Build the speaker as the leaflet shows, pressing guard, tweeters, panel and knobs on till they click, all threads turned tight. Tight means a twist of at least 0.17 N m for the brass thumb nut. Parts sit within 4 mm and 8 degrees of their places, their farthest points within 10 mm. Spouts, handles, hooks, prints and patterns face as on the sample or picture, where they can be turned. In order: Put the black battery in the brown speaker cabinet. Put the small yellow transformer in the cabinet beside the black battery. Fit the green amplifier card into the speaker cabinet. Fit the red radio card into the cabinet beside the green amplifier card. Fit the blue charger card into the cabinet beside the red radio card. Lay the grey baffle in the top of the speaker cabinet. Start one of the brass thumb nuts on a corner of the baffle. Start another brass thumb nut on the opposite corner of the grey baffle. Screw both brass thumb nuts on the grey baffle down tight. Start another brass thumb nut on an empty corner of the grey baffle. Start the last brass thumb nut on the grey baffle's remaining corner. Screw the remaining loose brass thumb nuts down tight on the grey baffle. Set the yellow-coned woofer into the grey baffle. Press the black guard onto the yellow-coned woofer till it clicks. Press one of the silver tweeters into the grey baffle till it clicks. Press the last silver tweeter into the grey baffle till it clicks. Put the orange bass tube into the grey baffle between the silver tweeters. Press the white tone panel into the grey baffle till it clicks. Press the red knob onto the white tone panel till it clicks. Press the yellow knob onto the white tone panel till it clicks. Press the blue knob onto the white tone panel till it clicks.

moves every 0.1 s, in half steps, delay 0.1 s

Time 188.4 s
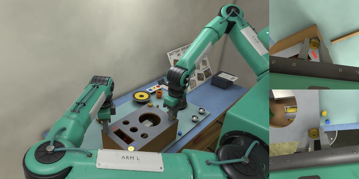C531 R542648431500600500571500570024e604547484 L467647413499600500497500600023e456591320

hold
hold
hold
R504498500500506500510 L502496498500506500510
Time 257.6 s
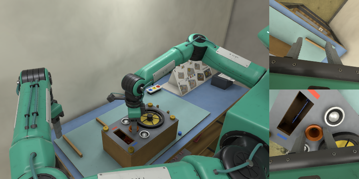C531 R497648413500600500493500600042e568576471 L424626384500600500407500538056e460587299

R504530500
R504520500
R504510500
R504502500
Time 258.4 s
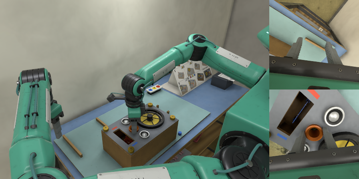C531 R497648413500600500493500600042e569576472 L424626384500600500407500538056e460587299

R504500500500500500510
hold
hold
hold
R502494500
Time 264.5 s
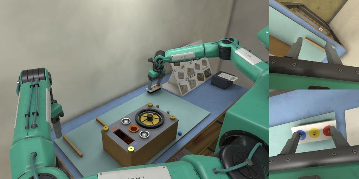C531 R530665539489599513576500565076e625589510 L424626384500600500407500538056e460587299

R478426428498476500500e488464492
R475434414498472500500e484464490
R473446406498468498500e478470488
R471450402496466498500
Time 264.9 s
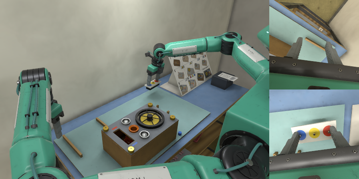C531 R524651523487599510562500578076e623581508 L424626384500600500407500538056e460587299

R471454400496466498500
R471458398496466498500
R471462398498466498500
R471466398498466498500
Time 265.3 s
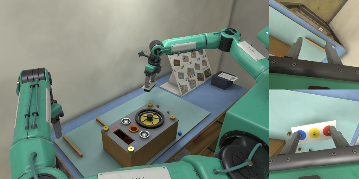C531 R517642502487599504540501592076e617576505 L424626384500600500407500538056e460587299

R471468398498466498500
R471468398498466498500e450482476
R469470396498466498500e446482472
R471472396498464498500e444488470
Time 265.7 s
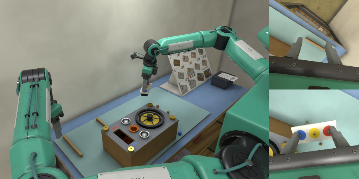C531 R510635480488599500516502599076e606572500 L424626384500600500407500538056e460587299

R471476396498464498500e442494468
R471476396498464498500e438494464
R471478396498466498500e436494460
R471480396498466498500e436496456
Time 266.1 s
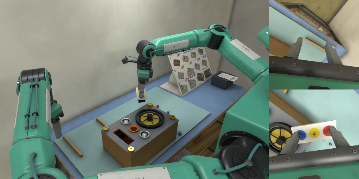C531 R503631457491600496489503599076e594570492 L424626384500600500407500538056e460587299

R471484396498464498500
R471486394500464498500
R471488394500464498500
R473494394500464496500
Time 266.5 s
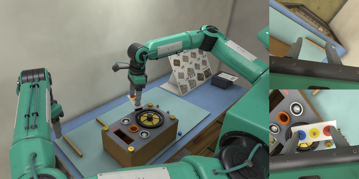C531 R496628435494600494464504593076e580570481 L424627384500600500407500538056e460587299

R471500396500464496500
R471506396500464498500
R473518402500466500500
R477530414500470500500
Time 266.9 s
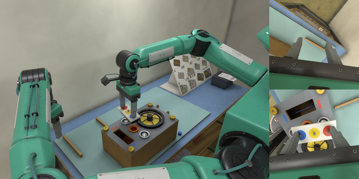C531 R489629412499600493441505580076e567573467 L424627384500600500407500538056e460587299

R486536444500482498500
R494534472500490500500
R500520492
hold
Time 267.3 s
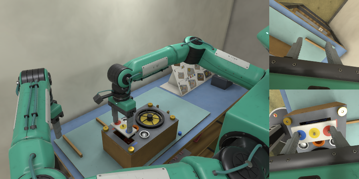C531 R486636402500600493431505572076e562577461 L424627384500600500407500538056e460587299

hold
hold
R504506500
R504514500
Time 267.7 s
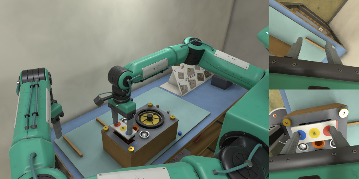C531 R486637402500600493431505572076e561577461 L424626384500600500407500538056e460587299

R504516500
R502510500
R500504500
R500500500
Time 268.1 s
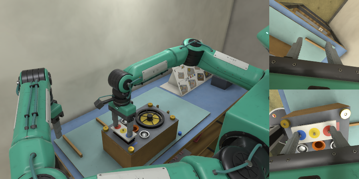C531 R486640402500600493431505572076e561579461 L424626384500600500407500538056e460587299

R498500500
R496500500498500504500
R500500502496500508500
R504502502494500514500
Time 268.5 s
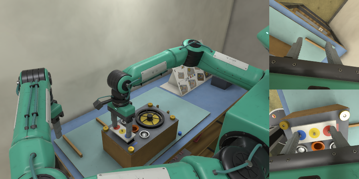C531 R485641402499600493431505572076e562579462 L424626384500600500407500538056e460587299

R506504502492500516500
R506504502492500516500e516502528
R506504500
R506504500
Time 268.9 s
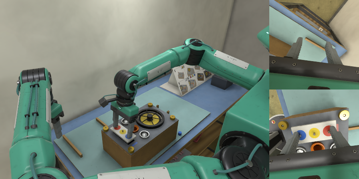C531 R486642402488598487430501572076e565579468 L424626384500600500407500538056e460587299

hold
hold
hold
hold
